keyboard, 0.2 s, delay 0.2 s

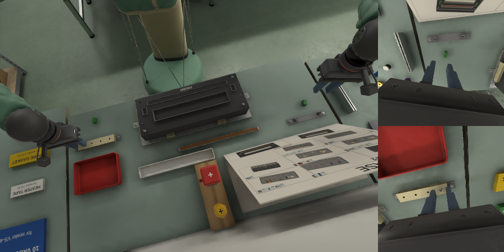R -460 626 169, 0 100 1, -97 0 -24, 25. L 391 562 321, 0 100 0, -100 0 7, 28. Camera 665, -8 94 34, 100 8 0

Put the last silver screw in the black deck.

R> f7
